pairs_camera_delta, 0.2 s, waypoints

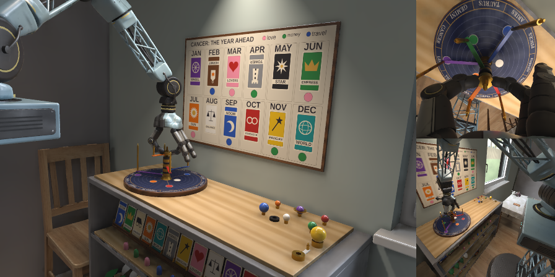R -171 65 1290, -5 99 16, 97 9 -25, 22, tips 0 -24 157, 30 108 170, 0 21 159, -30 99 175. Camera 1301, 5 -99 -16

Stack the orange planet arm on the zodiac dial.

position x=+0 y=+10 z=+3 rotation rx=+0.1 ry=+0.0 rz=+0.0 grip=-15 thumb thumb_x=+0 thumb_y=+17 thumb_z=-8 index index_x=+0 index_y=+0 index_z=+0 middle middle_x=+0 middle_y=-28 middle_z=-16 ring ring_x=+0 ring_y=+0 ring_z=+0
